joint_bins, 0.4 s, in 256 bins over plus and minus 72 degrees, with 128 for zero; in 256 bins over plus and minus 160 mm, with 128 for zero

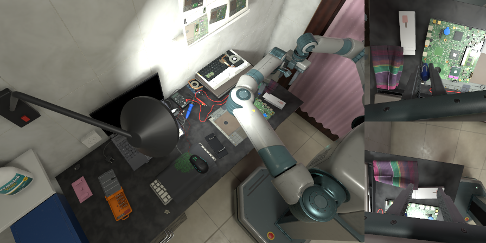R joints 68 61 -58 122 87 -106 -32, 497 -347 148, 0 0 -100, -100 1 0, 60. L joints 91 -12 -95 73 93 -86 -77, 551 -215 114, 0 0 -100, -31 95 0, 19. Torso joints 626. Base. Camera 252 577 1131, 39 -27 -88, -65 -76 -5

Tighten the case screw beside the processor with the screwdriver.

128 128 128 128 128 128 128 120 129 128 126 128 129 130 215 0 129 128 128 128
